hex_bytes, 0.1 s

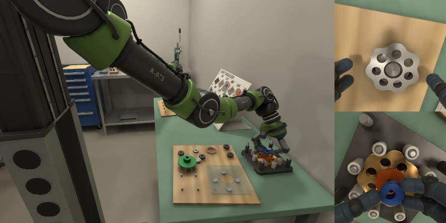R 402 469 602, 0 100 0, -65 0 76, 22, tips 0 -19 129, 12 20 130, -12 20 131. L 110 451 1310, 0 100 0, 98 0 22, 94, tips 0 56 145, 12 -55 147, -12 -55 147. Base. Camera 515, -1 41 91, 100 3 0

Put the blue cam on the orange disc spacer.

7FC7FF807800800800F27800800800800800800800800800800800800800800800413800800800800800800800800800800800800
